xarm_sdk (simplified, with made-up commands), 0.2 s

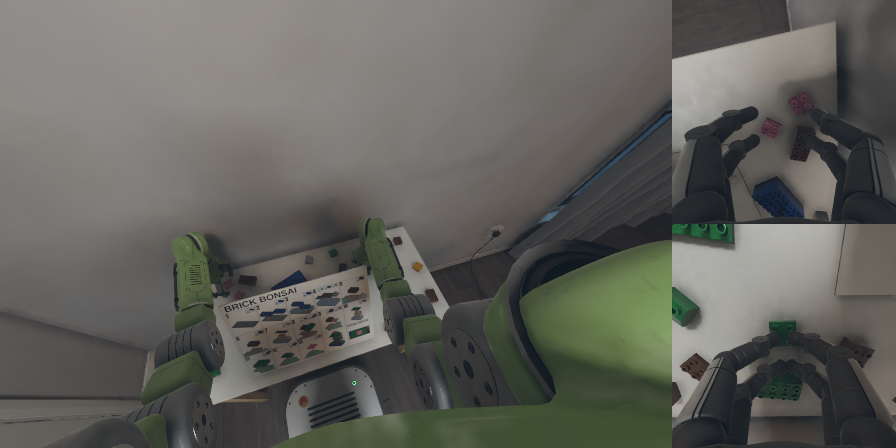R 489 -256 26, 0 0 -100, -2 100 0, 6, tips 18 -11 147, 18 12 147, -18 9 145, -18 -5 145. L 551 273 70, -1 0 -100, 98 -21 -1, 57, tips 18 37 147, 18 -37 146, -18 -37 146, -18 37 146. Base. Camera 105 -21 907, 57 -17 -81, -29 -96 0
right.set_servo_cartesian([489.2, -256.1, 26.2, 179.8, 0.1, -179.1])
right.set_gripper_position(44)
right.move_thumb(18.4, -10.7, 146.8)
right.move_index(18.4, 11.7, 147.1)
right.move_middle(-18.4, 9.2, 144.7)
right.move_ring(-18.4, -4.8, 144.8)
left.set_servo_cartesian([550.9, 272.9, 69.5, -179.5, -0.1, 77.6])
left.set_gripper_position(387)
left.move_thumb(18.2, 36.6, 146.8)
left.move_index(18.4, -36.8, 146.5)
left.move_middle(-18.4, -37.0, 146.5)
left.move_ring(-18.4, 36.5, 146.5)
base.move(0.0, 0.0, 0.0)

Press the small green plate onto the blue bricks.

right.set_servo_cartesian([494.8, -240.7, 51.5, 179.8, 0.0, -177.4])
right.set_gripper_position(0)
right.move_thumb(18.4, -6.7, 144.9)
right.move_index(18.4, 4.7, 144.1)
right.move_middle(-18.4, 10.2, 144.7)
right.move_ring(-18.4, -5.3, 144.3)
left.set_servo_cartesian([550.8, 273.0, 69.6, -179.5, -0.1, 77.6])
left.set_gripper_position(385)
left.move_thumb(18.1, 37.0, 147.0)
left.move_index(18.4, -36.6, 146.4)
left.move_middle(-18.4, -37.5, 146.6)
left.move_ring(-18.4, 36.2, 146.4)
